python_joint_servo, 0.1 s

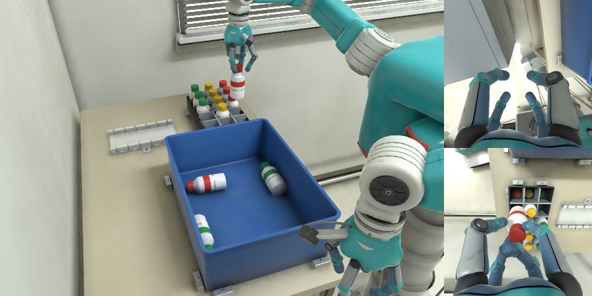R joints 112 126 -97 114 -74 100 -114, 271 -555 240, 0 0 -100, 55 -83 0, 1, tips 0 -31 123, 19 0 127, 0 -17 79, -18 0 127. L joints 115 45 -101 89 -61 77 -15, 482 123 200, -1 1 -100, 27 -96 -1, 43, tips 0 28 123, 28 0 123, 0 -28 123, -28 0 123. Torso joints 389. Base. Camera 818 296 693, -40 -69 -60, -86 50 -1
right.servo_j([1.946, 2.195, -1.698, 1.989, -1.288, 1.738, -1.986])
right.gripper.move(0.001)
right.move_thumb(0.000, -0.031, 0.123)
right.move_index(0.019, 0.000, 0.127)
right.move_middle(0.000, -0.017, 0.079)
right.move_ring(-0.018, 0.000, 0.127)
left.servo_j([2.016, 0.781, -1.754, 1.558, -1.061, 1.338, -0.255])
left.gripper.move(0.043)
left.move_thumb(0.000, 0.028, 0.123)
left.move_index(0.028, 0.000, 0.123)
left.move_middle(0.000, -0.028, 0.123)
left.move_ring(-0.028, 0.000, 0.123)
torso.move(0.389)
base.move(0.000, 0.000, 0.000)

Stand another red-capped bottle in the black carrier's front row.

right.servo_j([1.925, 2.229, -1.713, 1.993, -1.306, 1.715, -2.016])
right.move_index(0.011, 0.000, 0.124)
right.move_ring(-0.011, 0.000, 0.124)
left.gripper.move(0.042)
